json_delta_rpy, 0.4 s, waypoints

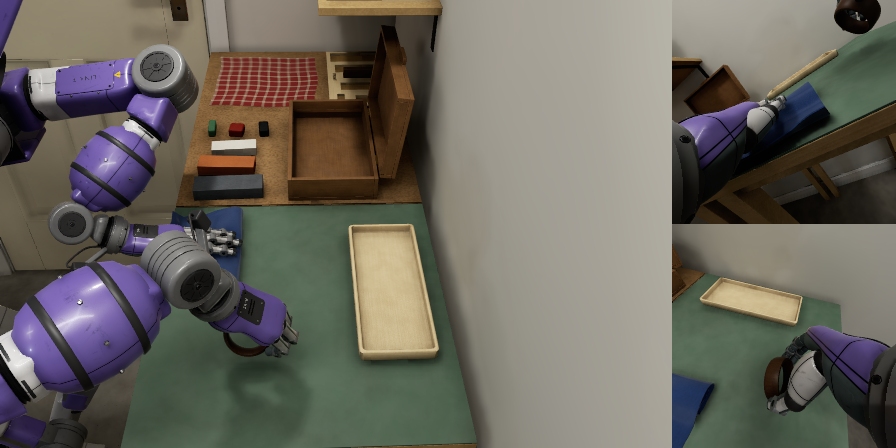R 557 -208 931, -24 39 -89, 95 -8 -29, 65, tips 15 10 124, 21 88 125, 4 90 125, -12 84 122. L 431 3 816, 39 3 -92, -91 -15 -39, 29, tips 55 -104 74, 27 -143 97, 4 -153 102, -18 -145 97. Base. Camera 649 -789 1634, 4 75 -66, 100 -4 2

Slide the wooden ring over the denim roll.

{"right": {"position": {"x": 29.1, "y": 10.8, "z": 4.6}, "rotation": {"roll": 28.5, "pitch": 3.7, "yaw": -1.4}, "grip": 0.52, "thumb": {"thumb_x": 0.4, "thumb_y": 14.1, "thumb_z": -1.0}, "index": {"index_x": 0.1, "index_y": -10.5, "index_z": 0.0}, "middle": {"middle_x": 0.1, "middle_y": -5.1, "middle_z": -0.8}, "ring": {"ring_x": 0.0, "ring_y": -0.2, "ring_z": 0.0}}, "left": {"position": {"x": -0.3, "y": 0.1, "z": -1.9}, "rotation": {"roll": -0.2, "pitch": 0.7, "yaw": 0.0}, "grip": 0.29, "thumb": {"thumb_x": 0.0, "thumb_y": 0.1, "thumb_z": 0.1}, "index": {"index_x": 0.0, "index_y": -0.5, "index_z": -0.4}, "middle": {"middle_x": 0.0, "middle_y": 1.1, "middle_z": 2.1}, "ring": {"ring_x": 0.0, "ring_y": 3.9, "ring_z": 3.0}}}
